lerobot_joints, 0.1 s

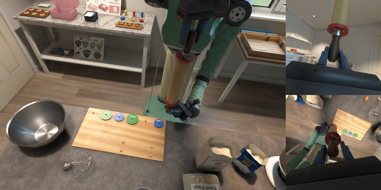R joints 129 20 -107 96 -54 86 23, 700 62 567, -1 -1 -100, 72 -69 0, 42. L joints -2 -2 -6 115 -66 33 -99, 698 61 202, 64 -55 54, -66 -75 0, 28. Torso joints 838. Camera 1187 84 824, -63 -20 -75, -37 93 5
{"right_j1.pos": 128.9, "right_j2.pos": 19.7, "right_j3.pos": -106.6, "right_j4.pos": 95.8, "right_j5.pos": -54.2, "right_j6.pos": 86.0, "right_j7.pos": 23.1, "right_grip.pos": 38, "left_j1.pos": -2.3, "left_j2.pos": -1.8, "left_j3.pos": -6.2, "left_j4.pos": 114.7, "left_j5.pos": -66.2, "left_j6.pos": 33.3, "left_j7.pos": -98.9, "left_grip.pos": 25, "t1.pos": 838.0}

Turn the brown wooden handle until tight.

{"right_j1.pos": 125.3, "right_j2.pos": 20.5, "right_j3.pos": -102.0, "right_j4.pos": 95.8, "right_j5.pos": -57.3, "right_j6.pos": 89.0, "right_j7.pos": -3.3, "right_grip.pos": 38, "left_j1.pos": -2.3, "left_j2.pos": -1.9, "left_j3.pos": -6.2, "left_j4.pos": 114.7, "left_j5.pos": -66.1, "left_j6.pos": 33.4, "left_j7.pos": -98.9, "left_grip.pos": 0, "t1.pos": 838.1}
